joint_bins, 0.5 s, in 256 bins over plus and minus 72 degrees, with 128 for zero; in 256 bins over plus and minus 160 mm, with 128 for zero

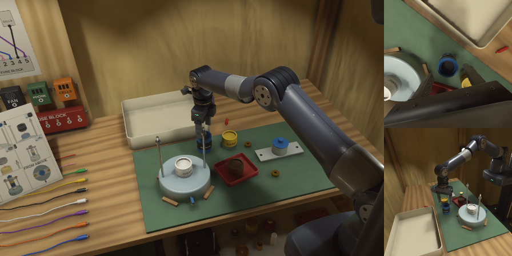R joints -22 75 29 0 75 -30, 675 250 920, 0 0 -100, 79 -62 0, 75. Torso joints 582. Base. Camera -299 498 1761, 75 -16 -64, -24 -97 -5

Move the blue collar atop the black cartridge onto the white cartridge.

128 134 127 128 123 128 175 128 128 128 128
